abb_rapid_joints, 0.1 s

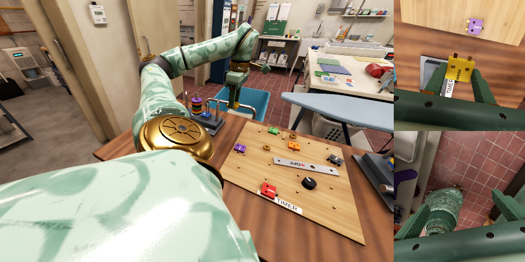R joints 115 60 -95 114 -118 116 -164, 444 -281 175, 0 0 -100, 0 -100 0, 110. L joints 81 106 -58 99 -129 130 -90, 303 595 204, 0 -1 -100, -63 -78 1, 44. Torso joints 289. Base. Head 83 38. Camera 96 85 477, 9 78 -62, 99 -12 0
T_ROB_R: MoveAbsJ [114.9,60.0,-94.9,114.2,-118.1,116.2,-164.5], vmax, fine, tool0;
T_ROB_R: g_MoveTo 110.0;
T_ROB_L: MoveAbsJ [81.4,105.5,-58.0,99.4,-129.3,130.2,-90.0], vmax, fine, tool0;
T_ROB_L: g_MoveTo 43.5;
Set_torso [289.1];
Set_base [0.0,0.0,0.0];
Set_head [83.2,38.4];

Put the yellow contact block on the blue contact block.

T_ROB_L: MoveAbsJ [79.1,109.0,-57.8,90.4,-129.7,129.1,-101.1], vmax, fine, tool0;
T_ROB_L: g_MoveTo 37.3;
Set_base [-0.1,0.0,0.0];
Set_head [83.1,38.4];
